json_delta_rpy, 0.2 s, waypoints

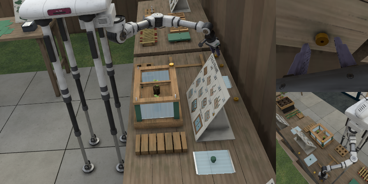R 903 142 38, 31 17 -94, -50 87 -1, 46. Base. Camera 519 -1766 1058, -9 82 -56, 99 3 -11

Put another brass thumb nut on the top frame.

{"arm": {"position": {"x": 5.0, "y": 2.3, "z": -15.5}, "rotation": {"roll": 0.1, "pitch": 0.3, "yaw": 0.0}}, "base": {"forward": -0.1, "left": 0.1, "turn_left": 0.0}}
